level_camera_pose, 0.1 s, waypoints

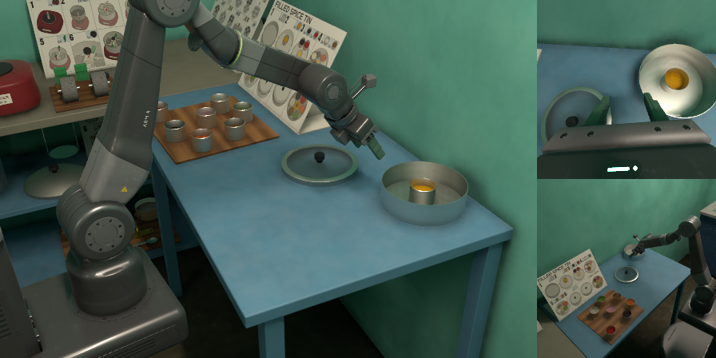R 203 638 1176, 49 81 32, 55 0 -83, 61. Base. Camera 743, -2 52 86, 100 4 0
R551659544549581532555500417061 B500500500

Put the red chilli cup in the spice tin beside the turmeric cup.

R528659559543581540568500427064
